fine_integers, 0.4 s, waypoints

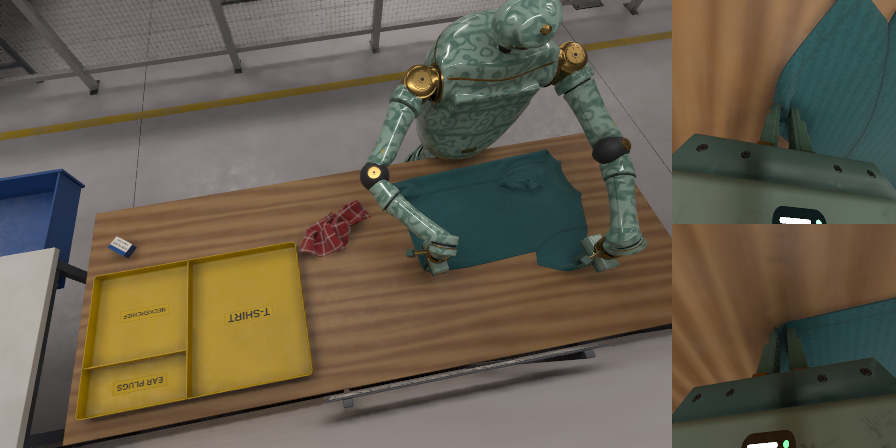R 554 -266 15, 1 1 -100, -100 -5 -1, 11. L 639 250 15, 1 -1 -100, -100 -5 -1, 13. Base. Camera 853 -620 1137, -42 5 -91, 18 98 -3
55443,-26588,1460,-22616,21565,-55,1131,63900,24959,1466,22690,-21683,207,1295,0,0,0

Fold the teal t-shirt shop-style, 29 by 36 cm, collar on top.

54930,-26648,1206,-22623,21581,-43,223,63368,25043,1307,22688,-21655,234,348,24,4,1
